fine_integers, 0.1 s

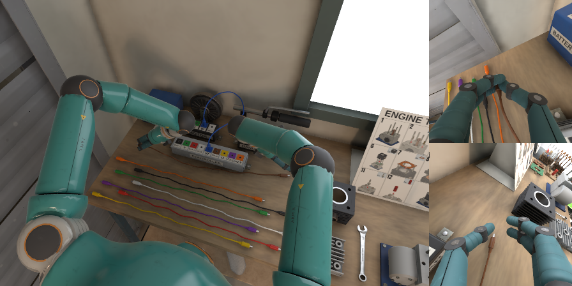R 595 -181 882, 13 -77 -62, -80 -45 39, 20, tips 0 -19 145, 12 18 146, -12 18 146. L 504 332 882, -5 73 -68, 89 -28 -37, 0, tips 0 5 143, 12 0 144, -12 -14 148. Base. Camera 5 -138 1685, 57 22 -79, 34 -94 -2
59536,-18135,88203,21044,-9946,6429,1985,0,-1886,14514,1151,1820,14623,-1151,1798,14648,50443,33231,88216,-20162,-12535,-4835,0,0,522,14318,1151,0,14389,-1152,-1421,14755,0,0,0

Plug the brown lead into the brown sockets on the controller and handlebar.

59947,-17273,86722,20853,-9328,6796,2011,0,-1882,14519,1152,1832,14618,-1152,1804,14649,50441,33214,88220,-20162,-12532,-4831,0,0,-231,13978,1152,337,14217,-1151,76,14146,-7,-2,1
